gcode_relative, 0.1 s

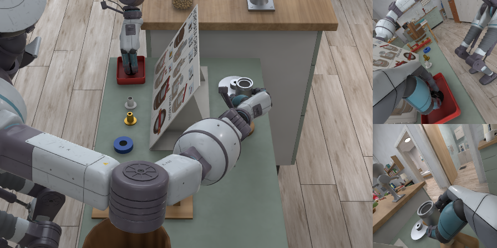R 800 80 898, -17 86 -49, 98 20 2, 41, tips 24 26 153, 30 87 154, 6 88 154. L 443 388 791, 1 -1 -100, -2 100 -1, 14, tips 22 -39 153, 30 -76 154, 6 -70 154. Base. Camera 535 -1176 2013, 5 72 -70, 100 -7 0

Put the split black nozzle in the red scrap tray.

T1 G91 G1 X0.0 Y0.0 Z0.0 A0.0 B0.0 C0.0 S26.5
T2 G91 G1 X0.0 Y0.4 Z3.6 A0.0 B0.0 C0.0 S19.3
T2 M100 (thumb) 0.0 3.2 0.1
T2 M100 (index) 0.0 -3.4 0.2
T2 M100 (middle) 0.2 -4.0 0.0
